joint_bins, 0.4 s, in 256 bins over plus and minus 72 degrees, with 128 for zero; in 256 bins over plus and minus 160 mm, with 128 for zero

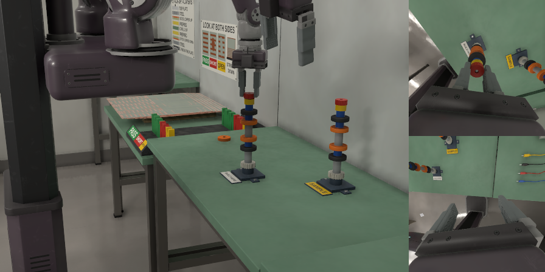R joints 29 -10 28 126 32 36 116, 323 -256 438, 23 23 -95, 17 -97 -19, 94. L joints 5 42 23 87 0 28 -132, 483 224 259, 0 0 -100, 79 -61 0, 31. Torso joints 886. Base. Camera -171 -1098 543, 35 90 -27, 93 -36 -1

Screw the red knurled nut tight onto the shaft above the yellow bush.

128 128 128 128 128 128 128 255 128 128 128 127 128 129 74 124 128 128 128 128
